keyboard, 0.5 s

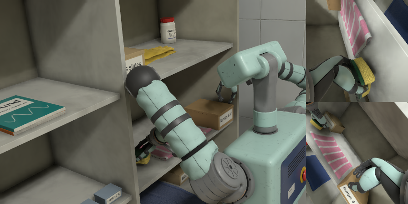R 248 535 1400, -11 99 11, -88 -14 46, 22, tips 13 22 104, 18 57 105, 3 57 105. L -104 649 1201, -73 67 -7, 4 -6 -100, 43, tips 13 -12 104, 17 -66 105, 3 -69 105. Camera 684, -3 35 94, 100 8 0

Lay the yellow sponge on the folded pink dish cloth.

L> d43 r15 w48 k1 e7 l1 x11 thumb 0 5 0 index 1 -4 1 middle 0 -1 0
